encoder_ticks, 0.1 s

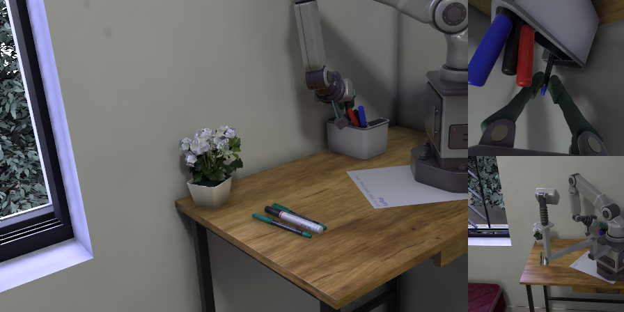R joints -3 60 127 -72 60 -2, 255 -167 131, -28 -84 -47, 96 -24 -14, 8. Camera 277 1151 460, 20 -92 -33, -98 -18 -8
2018,2733,3491,1223,2727,2028,8

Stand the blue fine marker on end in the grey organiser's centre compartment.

2019,2737,3489,1219,2724,2031,0
